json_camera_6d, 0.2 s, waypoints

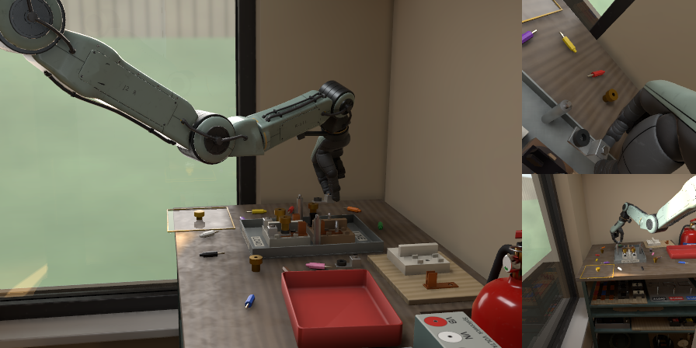R 178 50 1592, 22 97 10, -19 -6 98, 6, tips 18 38 148, 22 73 150, 8 53 77, -13 50 69. Base. Camera 500, 0 -97 -22
{"arm": {"position": [0.178, 0.050, 1.592], "rotation": [-0.957, 0.235, -0.173, -0.191, -0.057, 0.980], "gripper": 0.006, "thumb": [0.018, 0.038, 0.148], "index": [0.022, 0.073, 0.150], "middle": [0.008, 0.053, 0.077], "ring": [-0.013, 0.050, 0.069]}, "base": [0.000, 0.000, 0.000]}

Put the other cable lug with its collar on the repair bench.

{"arm": {"position": [0.151, 0.030, 1.627], "rotation": [-0.951, 0.253, -0.177, -0.197, -0.053, 0.979], "gripper": 0.000, "thumb": [0.022, 0.055, 0.143], "index": [0.024, 0.054, 0.143], "middle": [0.008, 0.053, 0.076], "ring": [-0.013, 0.051, 0.067]}, "base": [0.000, 0.000, 0.000]}
